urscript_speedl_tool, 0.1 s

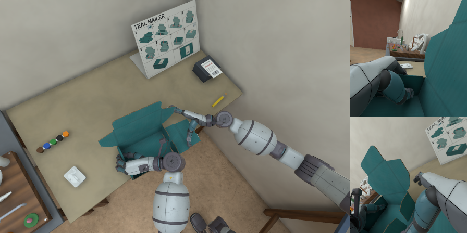R 138 881 325, -72 38 -58, -65 -7 76, 119, tips 21 -44 130, 30 159 131, 6 160 131. L -91 915 193, -58 69 44, 75 22 62, 4, tips 23 -47 152, 30 -72 155, 6 -71 154. Base. Camera 950, 15 90 41, 99 -16 0

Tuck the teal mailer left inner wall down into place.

speedl(in_tool([0.000, 0.000, 0.000, 0.00, 0.00, 0.00]), a=5) # right
rq_move(0) # right
set_thumb([0.000, 0.000, 0.000]) # right
set_index([0.000, 0.000, 0.000]) # right
set_middle([0.000, 0.000, 0.000]) # right
speedl(in_tool([-0.009, 0.011, -0.016, 0.00, 0.00, 0.00]), a=5) # left
rq_move(255) # left
set_thumb([0.000, 0.000, 0.000]) # left
set_index([0.000, 0.000, 0.000]) # left
set_middle([0.000, 0.000, 0.000]) # left
set_base([0.000, 0.000, 0.00])
